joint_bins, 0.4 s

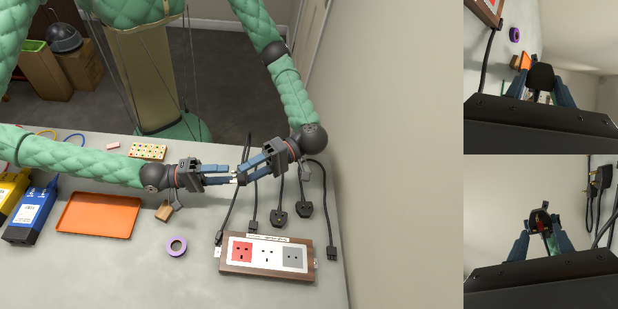R joints 46 48 -74 99 -126 -25 -86, 823 -108 155, 60 78 21, 12 16 -98, 46. L joints 41 16 -37 77 109 -69 12, 855 -69 166, -11 -98 -18, -12 -16 98, 49. Torso joints 758. Camera 1161 -329 802, -48 34 -81, 55 83 2

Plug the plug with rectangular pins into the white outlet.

125 148 129 144 128 124 131 106 145 129 114 121 102 128 124 91 128
